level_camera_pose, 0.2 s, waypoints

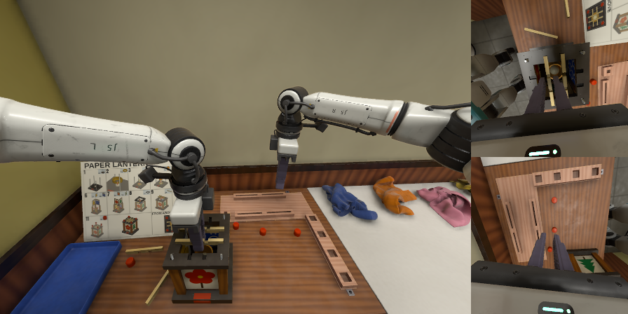R 144 348 437, 0 100 0, -20 0 -98, 18. L -90 393 263, 0 100 0, -1 0 100, 19. Base. Camera 1375, 0 50 87, 100 0 0
R536587359500600500480500402018 L477598316500600500499500600019 B500500500

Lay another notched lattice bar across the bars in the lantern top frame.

R536587359500600500481500402018 L477591316
